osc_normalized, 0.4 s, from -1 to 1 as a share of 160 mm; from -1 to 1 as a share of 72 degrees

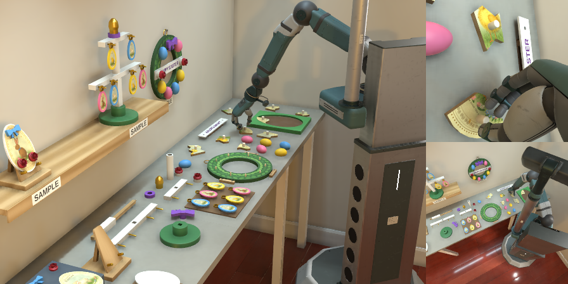R 502 355 39, 28 -33 -90, 22 94 -28, 19, tips 15 30 124, 24 64 126, 6 64 125. Base. Camera -1917 1357 1046, 87 -31 -39, -33 -94 1

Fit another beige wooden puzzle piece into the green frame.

[-0.002, -0.004, 0.025, 0.000, 0.000, 0.000, 0.56, 0.000, 0.015, -0.004, 0.000, -0.016, -0.003, 0.000, -0.008, -0.003, 0.000, 0.000, 0.000]
